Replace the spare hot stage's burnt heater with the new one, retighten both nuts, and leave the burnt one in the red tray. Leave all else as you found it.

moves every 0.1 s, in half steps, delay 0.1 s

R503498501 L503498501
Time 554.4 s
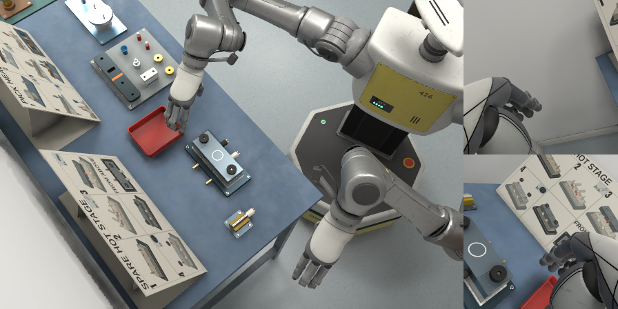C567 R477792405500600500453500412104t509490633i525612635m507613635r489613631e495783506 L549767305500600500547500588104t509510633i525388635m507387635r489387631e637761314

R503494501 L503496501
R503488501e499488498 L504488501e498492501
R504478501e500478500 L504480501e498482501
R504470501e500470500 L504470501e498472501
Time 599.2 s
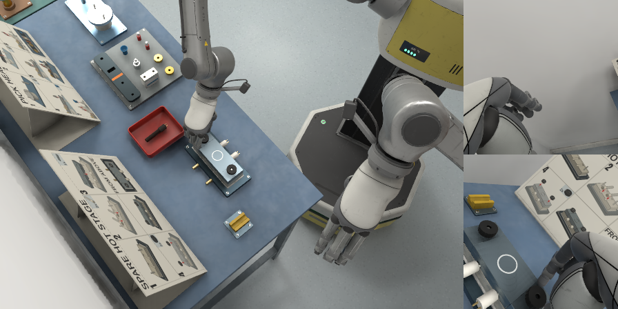C567 R486806392500600500457500410023t514524634i516578636m507547580r489544571e487691473 L549702305500600500547500588104t509510633i525388635m507387635r489387631e637696314

hold
Rt501505500i500493500
Rt501504500i501493500
Rt501504500i500498500
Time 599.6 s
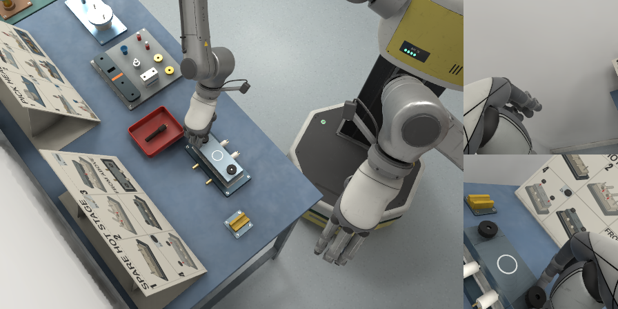C567 R486806392500600500457500410014t515529634i516572636m507547580r489544571e487691473 L549702305500600500547500588104t509510633i525388635m507387635r489387631e637696314

Rt500506499i501492498
Rt502517495i503481494m500500497r500500498
Rt503527490i505471488r500500497
R504498501t503529489i505469487m500500496r500500497
R504498501500504500500t503529489i505468487m500500497r500500497
R504498501500522500500t503529489i503469487m500500497r500500497
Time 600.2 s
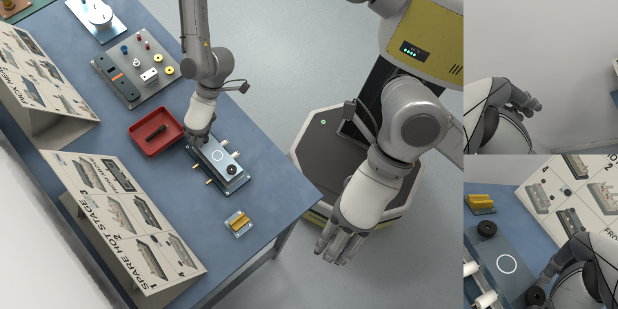C567 R485806392500600500457500410010t516532634i519569636m507547577r489544568e487691473 L549702305500600500547500588104t509510633i525388635m507387635r489387631e637696314

R504498501500546500500t503526491i504472489m500500497r500501497
R504498501500572500500t503527490m500500497r500501497
R504498501500592500500t503529489i503469487m500500497r500501497e485522433
R506498500500598500500t503530488m500500497r500501497
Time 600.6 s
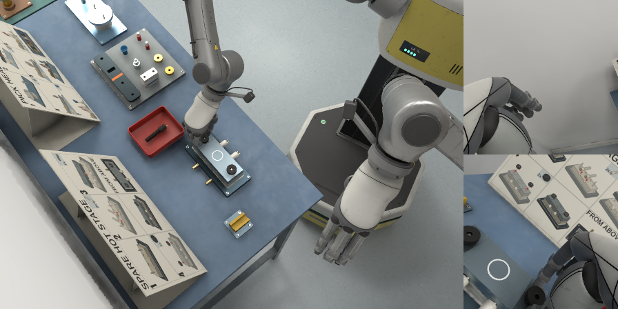C567 R485806392500600500430500429010t516532634i522568636m507548573r489545564e485694471 L549702305500600500547500588104t509510633i525388635m507387635r489387631e637696314

R508498497503600501500t504530488i500470486m500500497r500501497
R506498498503600501500t504530488m500500497r500501498
R506498498503600501500e497530410
R504498501503600501500
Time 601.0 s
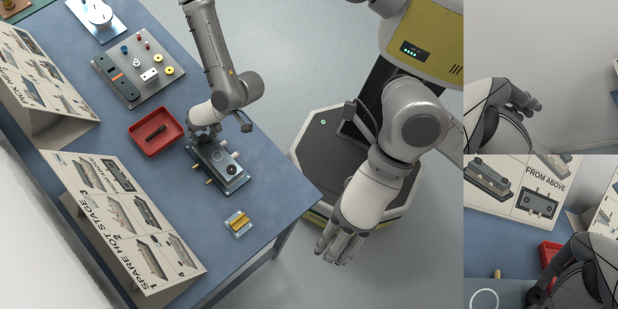C567 R486806392500600499400500495010t515532634i516568636m507548569r489546561e483700454 L549702304500600500547500588104t509510633i525388635m507387635r489387631e637696314

R504498501502600499500t505530489i506471488m500501499r500501500
R504498501500600500500
R504498499500600500500
R504498499502600499500t505530489e504530463
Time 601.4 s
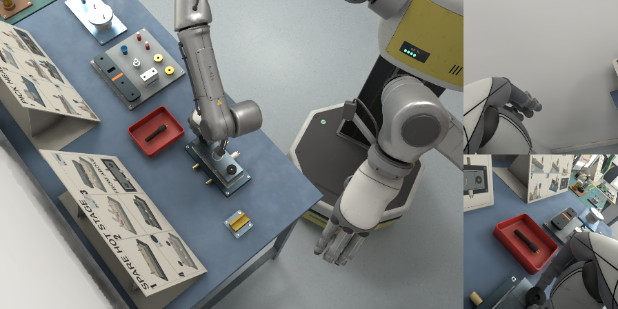C567 R486806392500600499430500572010t515532634i516568636m507549568r489547560e483708440 L549702305500600500547500588104t509510633i525388635m507387635r489387631e637696314

R504498499502596499500t505530489
R504498499500580500500t505530489
R497498499500558500500t505530488
R495498498498532501500t504530488
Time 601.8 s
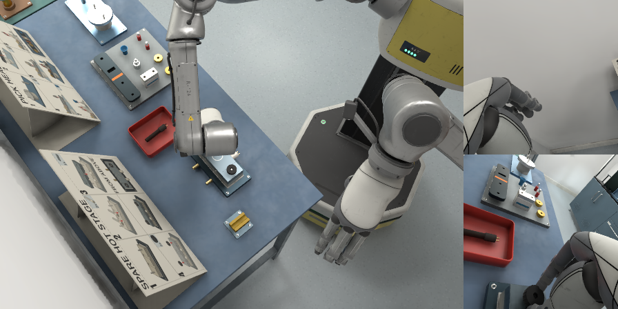C567 R487806392500600500482500598009t516532634i516567635m507549567r489547560e483712437 L549702305500600500547500588104t509510633i525388635m507387635r489387631e637696314

R496498499t504529489
Rt504529489
Rt504529489
Rt503522492i504478492
R496496499t501508498i501492498
Rt500499500i500501500
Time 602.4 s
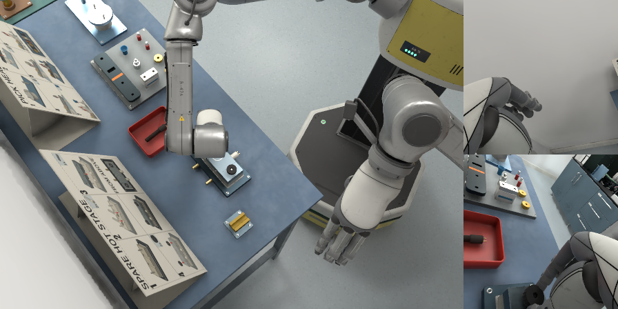C567 R487806392500600500496500600010t516532634i516568635m507549567r489547560e483713437 L549702305500600500547500588104t509510633i525388635m507387635r489387631e637696315

R496496499
hold
R501494502500500500500t500500499i500499500
R503490501t500498499i500501499
